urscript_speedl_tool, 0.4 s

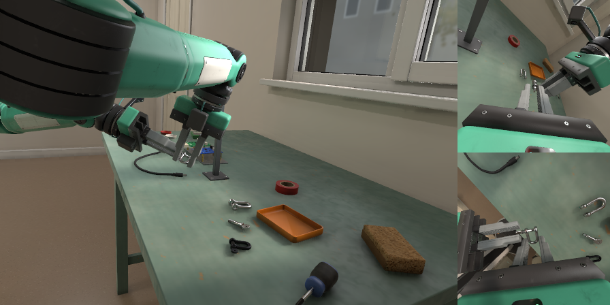R -79 185 608, -32 95 4, 94 32 -11, 23. L -109 178 642, 93 36 -11, 14 -61 -78, 16. Camera 301, 2 26 96, 100 -8 0

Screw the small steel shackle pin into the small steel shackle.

speedl(in_tool([0.000, 0.000, 0.000, 0.00, 0.00, 0.00]), a=5) # right
rq_move(255) # right
speedl(in_tool([-0.002, 0.003, 0.000, 0.00, 0.00, -2.23]), a=5) # left
rq_move(218) # left
